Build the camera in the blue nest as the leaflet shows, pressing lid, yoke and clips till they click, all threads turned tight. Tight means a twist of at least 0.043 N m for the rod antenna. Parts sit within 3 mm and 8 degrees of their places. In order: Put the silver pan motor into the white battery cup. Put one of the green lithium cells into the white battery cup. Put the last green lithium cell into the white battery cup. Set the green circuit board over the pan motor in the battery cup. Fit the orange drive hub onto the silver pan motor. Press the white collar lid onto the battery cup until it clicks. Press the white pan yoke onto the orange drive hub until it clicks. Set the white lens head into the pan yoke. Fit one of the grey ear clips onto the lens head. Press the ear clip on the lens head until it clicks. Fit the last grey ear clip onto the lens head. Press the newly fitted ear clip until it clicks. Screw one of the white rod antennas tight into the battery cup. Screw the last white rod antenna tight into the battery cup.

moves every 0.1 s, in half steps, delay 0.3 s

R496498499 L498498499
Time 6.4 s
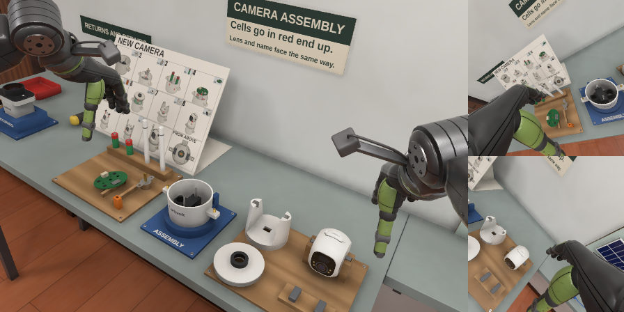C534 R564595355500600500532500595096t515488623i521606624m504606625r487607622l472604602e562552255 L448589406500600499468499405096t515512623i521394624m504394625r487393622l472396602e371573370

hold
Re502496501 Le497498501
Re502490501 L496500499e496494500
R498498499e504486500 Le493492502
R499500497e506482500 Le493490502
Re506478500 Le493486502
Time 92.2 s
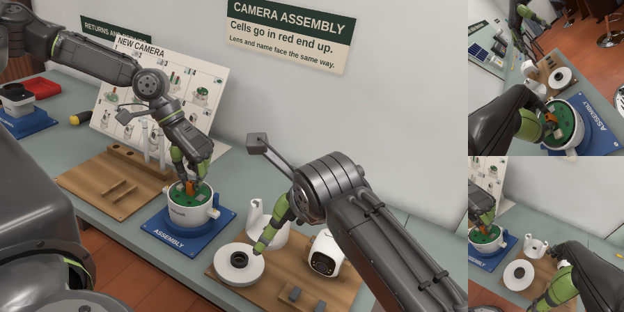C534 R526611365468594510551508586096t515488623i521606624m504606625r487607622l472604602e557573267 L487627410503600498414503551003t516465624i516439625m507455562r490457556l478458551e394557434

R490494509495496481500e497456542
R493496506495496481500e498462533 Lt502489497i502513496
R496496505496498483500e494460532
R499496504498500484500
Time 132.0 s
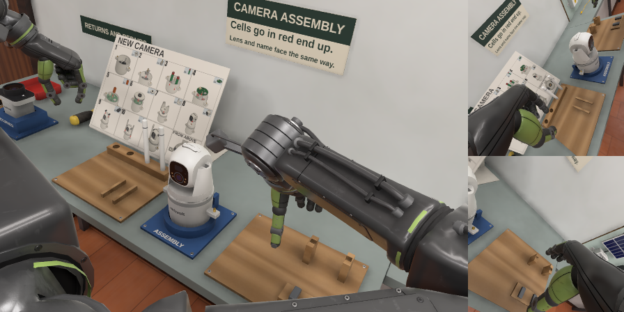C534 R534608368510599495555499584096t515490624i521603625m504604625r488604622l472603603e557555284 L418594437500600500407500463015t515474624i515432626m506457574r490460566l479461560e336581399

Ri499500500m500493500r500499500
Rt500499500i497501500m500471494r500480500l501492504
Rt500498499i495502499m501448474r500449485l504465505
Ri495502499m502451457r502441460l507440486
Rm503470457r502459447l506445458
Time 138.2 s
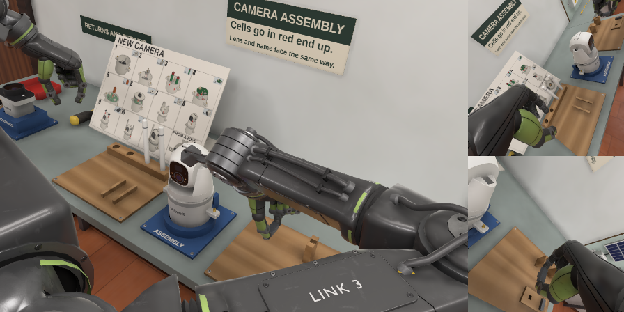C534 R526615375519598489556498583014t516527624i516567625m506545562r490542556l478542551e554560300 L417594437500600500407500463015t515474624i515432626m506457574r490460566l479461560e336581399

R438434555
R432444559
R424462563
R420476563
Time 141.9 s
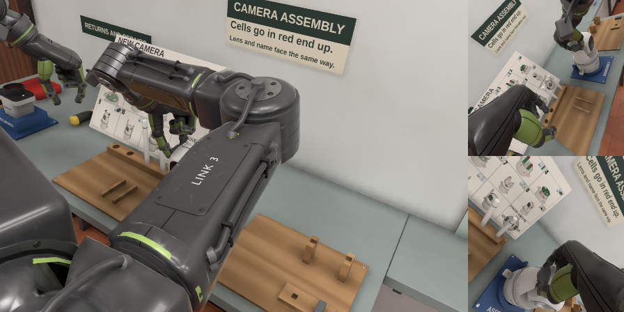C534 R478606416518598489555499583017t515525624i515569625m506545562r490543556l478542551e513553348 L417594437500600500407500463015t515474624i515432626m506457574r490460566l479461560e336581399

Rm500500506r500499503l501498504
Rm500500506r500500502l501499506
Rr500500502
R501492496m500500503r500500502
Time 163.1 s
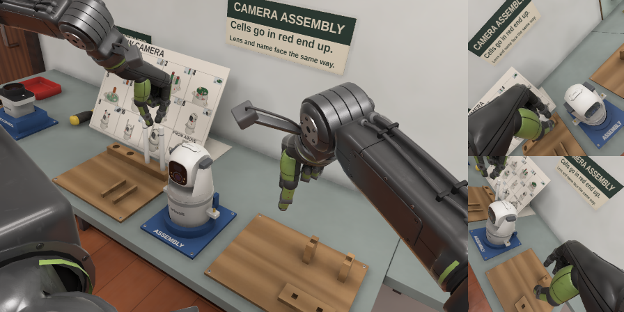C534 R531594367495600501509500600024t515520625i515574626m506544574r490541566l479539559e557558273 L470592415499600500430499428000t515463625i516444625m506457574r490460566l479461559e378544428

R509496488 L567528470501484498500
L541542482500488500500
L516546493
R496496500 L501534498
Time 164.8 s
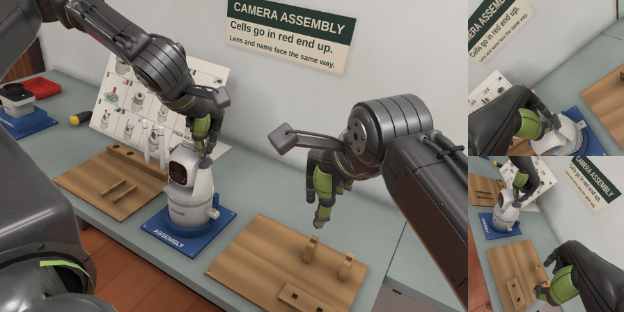C534 R539592358502600500497500600024t515520625i515574626m506544574r490541566l479539559e556559261 L494602405499600499445499416000t515463625i516444625m506457574r490460566l479461559e418536427

L501510498
L501514498
L500512500
L498512499
L496510499
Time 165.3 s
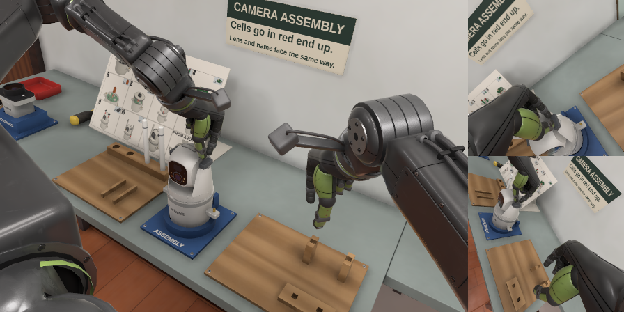C534 R539592358501600500497500600024t515520625i515574626m506544574r490541566l479539559e556559261 L494603405500600500445500416000t515463625i516444625m506457574r490460566l479461559e419537427

L496516499e504502500
L496522500
L495528502
L495534502t499501500i499499501
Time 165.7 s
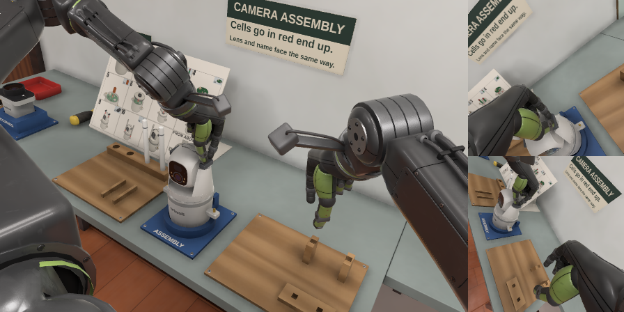C534 R539592357502600500497500600024t515520625i515574626m506544574r490541566l479539559e556559261 L495605405500600500445500416000t515462624i516444625m506457574r490460566l479461559e420538428

L492538503
L490540503i499498501
Lt499501501i499497501
Li499496501
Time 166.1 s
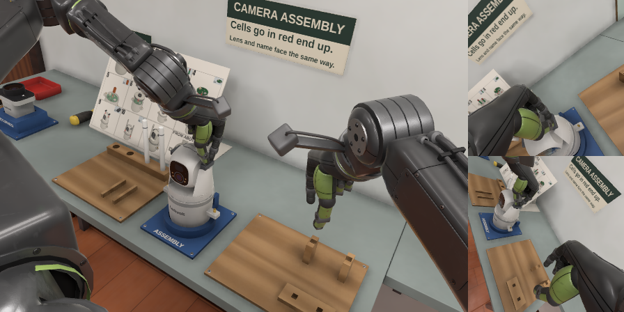C534 R539592357502600500497500600024t515520625i515574626m506544574r490541566l479539559e556559261 L496605405502600500445501416000t515461624i516445625m506457574r490460566l479461559e420538428

L490530505
L490520505t499502501i499496501
L490508505i499496501
L490498503
L494496500t499503501i499495502
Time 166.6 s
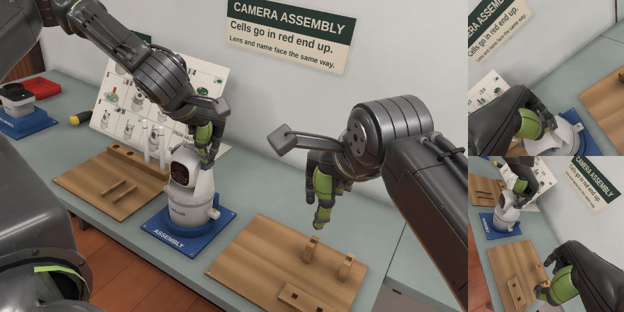C534 R539592357502600500497500600024t515520625i515574626m506544574r490541566l479539559e556559261 L496605405502600500445501416000t515461624i516446625m506456574r490460566l479461559e420538428

hold
Li499497501
hold
L497498501t500499499i500500499
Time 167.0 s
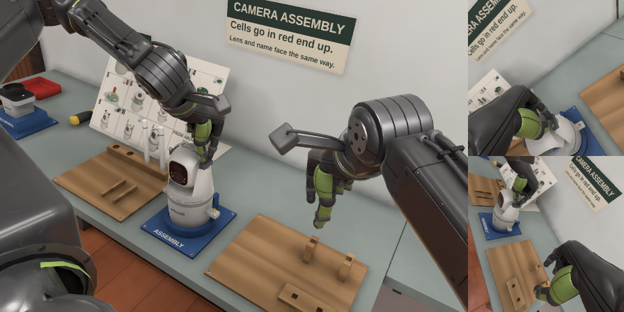C534 R539592358501600500497500600024t515520625i515574626m506544574r490541566l479539559e556559261 L495605406500600500445499416000t515462625i516444626m506456574r490460566l479461559e419538428

L497494501500498500500i500503499
L497490501
L498496499
L498506499
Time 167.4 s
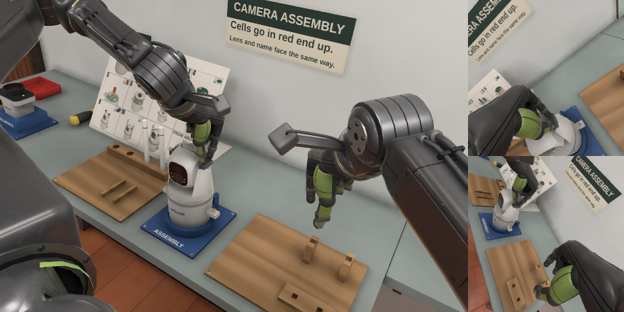C534 R539592357502600500497500600024t515520625i515574626m506544574r490541566l479539559e556559261 L495604405500600500445500416000t515464625i516441627m506456574r490460566l479461559e419538428

L498512499
L498510499
L496514499
L496522499i500499500
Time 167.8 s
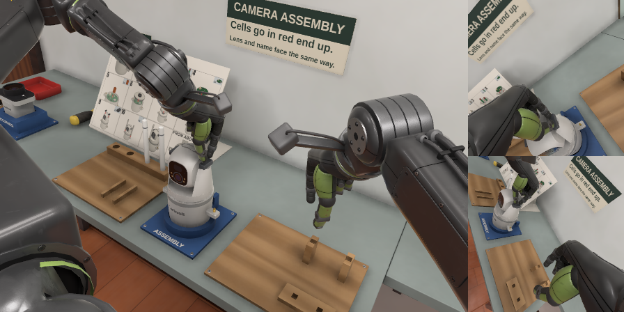C534 R539592357502600500497500600024t515520625i515574626m506544574r490541566l479539559e556559261 L495604405500600500446500416000t515463624i516444626m506456574r490460566l479461559e420538427

L496528500t500499500e508508501
L493534502
R499500504 L491538501
L490540503i500500499
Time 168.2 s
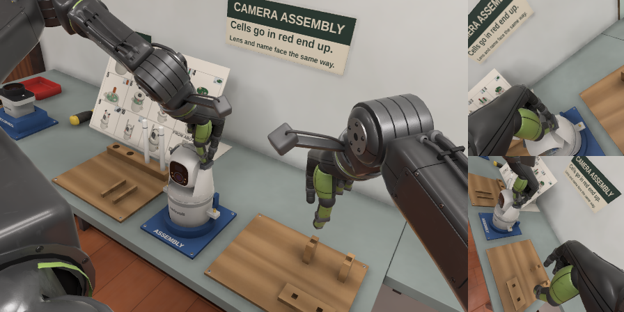C534 R539592357502600500497500600024t515520625i515574626m506544574r490541566l479539559e556559261 L495605405501600501446501416000t515463624i516444626m506456574r490460566l479461559e420538428

L490540505498498506500
hold
L490530505t500498500i500504499
L490520505t500493498i501510497m500500497r500500498l500500498
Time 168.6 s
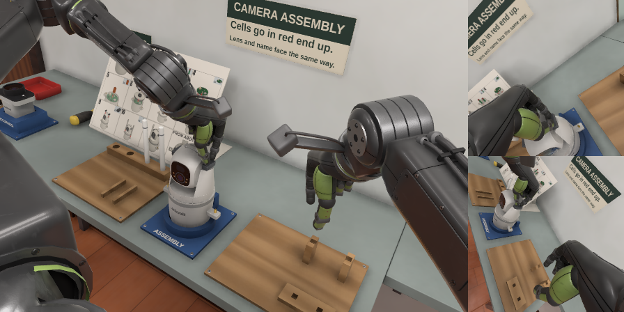C534 R539592357502600500497500600024t515520625i515574626m506544574r490541566l479539559e556559261 L496605405502600501446502416000t515461624i516443626m506456574r490460566l479461559e420538428

L490508505t501488496i502515495r500500497
L492498503m500500497l501500497
L496494500m500500497r500500497
Lt499504501i499496501m500500502r500500502l500500502
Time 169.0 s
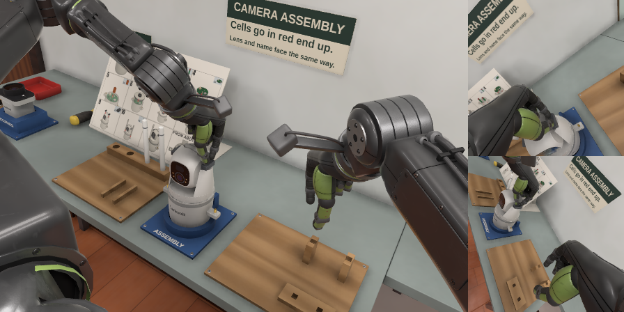C534 R539592357502600500497500600024t515520625i515574626m506544574r490541566l479539559e556559261 L495605405501600500446500416000t516460624i516444625m506456574r490460566l479461559e420538428

Lm500500502r500500502l500500502
Li499497501m500501503
Lm500500502r500500502l500500501
Ll500500501
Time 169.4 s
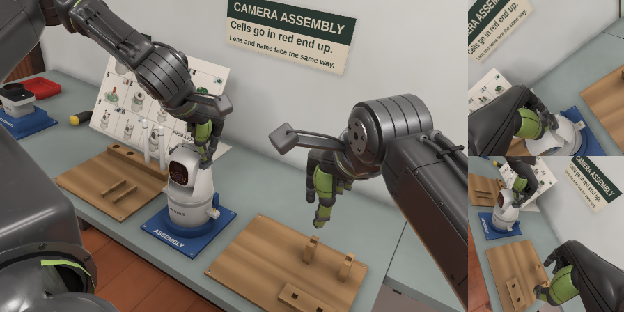C534 R539592358501600500497500600024t515520625i515574626m506544574r490541566l479539559e556559261 L495605406500600499447499415000t516458623i517448624m506456570r490460562l479461556e420538427

hold
L497488501t500511500i499489500
L497468501
L493450506500496500500
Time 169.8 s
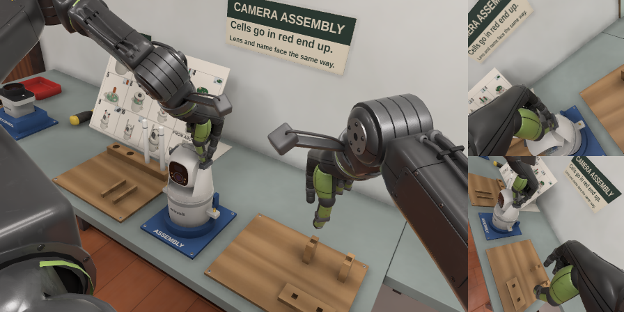C534 R539592358502600500497500600024t515520625i515574626m506544574r490541566l479539559e556559261 L495604405500600500447500416000t515462624i516444625m506457574r490460566l479461559e420537427

L482442519500490500500e472472494
L470448538500480500500e463476496
L455466562500468500500e455494504
L445482575500458500500e454502508
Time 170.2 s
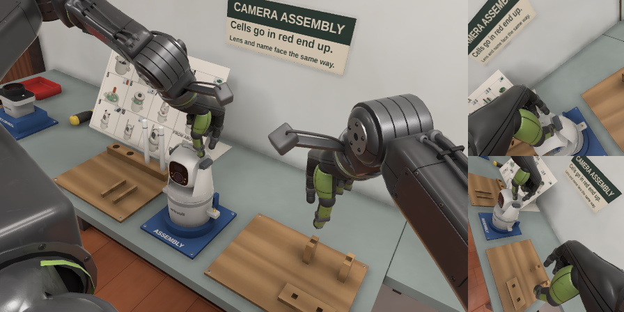C534 R539592358501600500497500600024t515520625i515574626m506544574r490541566l479539559e556559261 L495600406500600500447500415010t515471624i515436625m506456574r490460566l479461559e418535427

L442494583500450500500e461506506
L443502581500444500500e470508506
L444516577500438500500e480514507
L446526573500434500500e493518508
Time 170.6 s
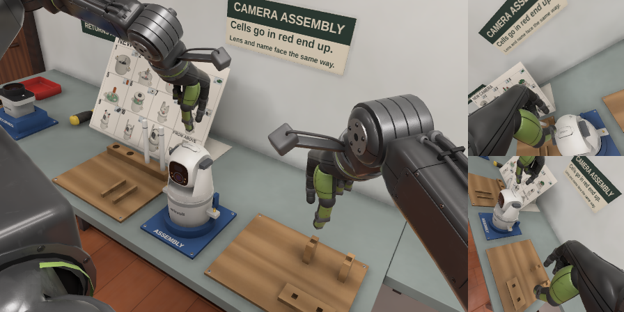C534 R539592357501600500497500600024t515520625i515574626m506544574r490541566l479539559e556559261 L486591418500600500467499405013t515473624i515434625m506456574r490460566l479461559e409532427

L447536572500430500500e501522509
L451542567502432501500e507524509
L454550557501438503500e509528510
L466550543499452502500e512528509
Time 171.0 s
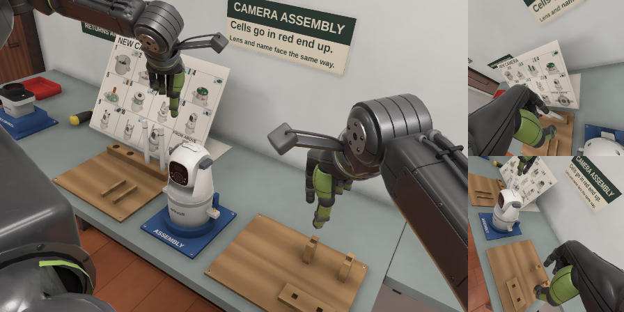C534 R539592358502600500497500600024t515520625i515574626m506544574r490541566l479539559e556559261 L474594435500600499513499401013t515473624i515434625m506456574r490460566l479461559e403535429

L480544524500472500500e512524507
L490532509502488501500
L496514500
L499502497
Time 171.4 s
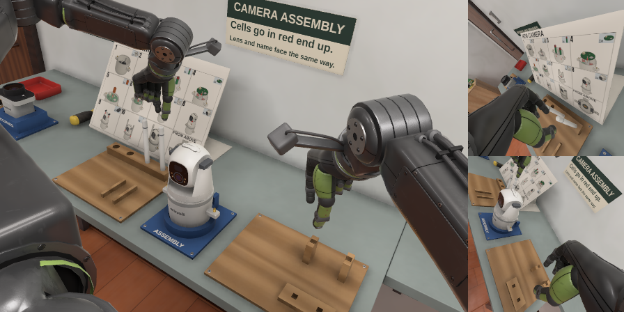C534 R539592358502600500497500600024t515520625i515574626m506544574r490541566l479539559e556559261 L465605448500600499555499417013t515473624i515434625m506456574r490460566l479461559e404541431

hold
hold
hold
hold
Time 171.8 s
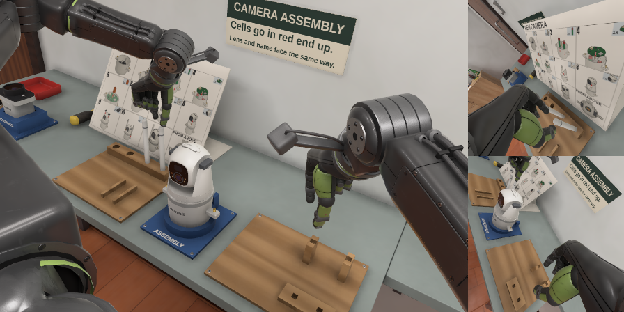C534 R539592358502600500497500600024t515520625i515574626m506544574r490541566l479539559e556559261 L464609449500600500560500420013t515473624i515434625m506456574r490460566l479461559e405543431

hold
L499498497
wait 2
L501512498
L503528499
L500534500
L498528499
L498516499
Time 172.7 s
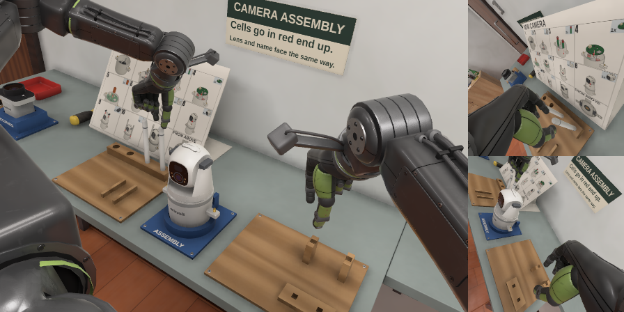C534 R539592358502600500497500600024t515520625i515574626m506544574r490541566l479539559e556559261 L464611449500600499560500420013t515473624i515434625m506456574r490460566l479461559e405543432

hold
hold
hold
L496498499t500496500i500504500
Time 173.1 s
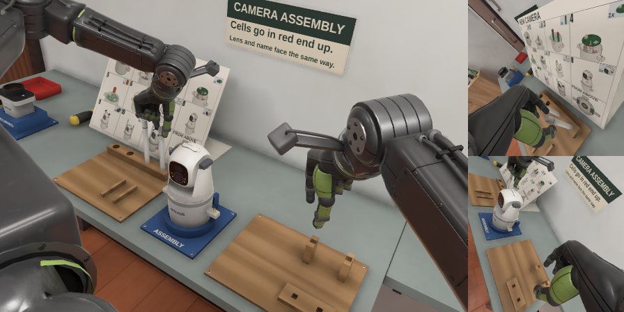C534 R539592358502600500497500600024t515520625i515574626m506544574r490541566l479539559e556559261 L465617449499600499560500420013t515473624i515434625m506456574r490460566l479461559e407546432

L496498499500502500500
Li500504500
Lt500497500i500504500
Lt500497500i500504500
Li501504500
Lt500497500i501505500
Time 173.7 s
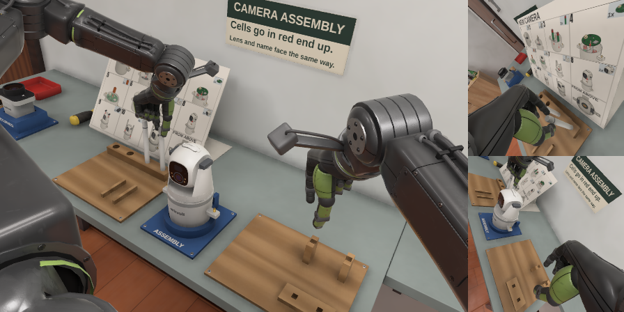C534 R539592358502600500497500600024t515520625i515574626m506544574r490541566l479539559e556559261 L464617449499600499559500419008t515469624i515437625m506456574r490460566l479461559e406546432

Lt500497500i501505500
Lt500498499i500503499
Lt501493498i501506497m500500498r500500498l500500499
Lt501489497i501510496m500500497r500500497l501500497
